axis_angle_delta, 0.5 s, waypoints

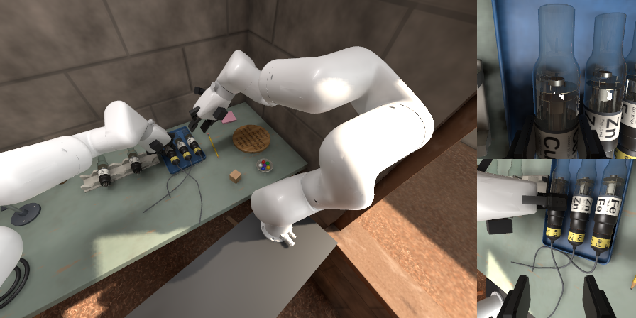R 451 -273 185, 25 57 -78, 3 -81 -58, 49. L 558 -154 47, 6 -35 -93, -13 -93 34, 37. Camera -44 -48 650, 48 -40 -78, -64 -77 0

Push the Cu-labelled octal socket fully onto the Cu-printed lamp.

right position: -0.1 -0.7 0.2; rotation: -0.99 -0.09 0.14 3.6
left position: 0.0 -0.3 -0.6; rotation: -0.63 -0.75 0.20 0.1; gripper: 5.2
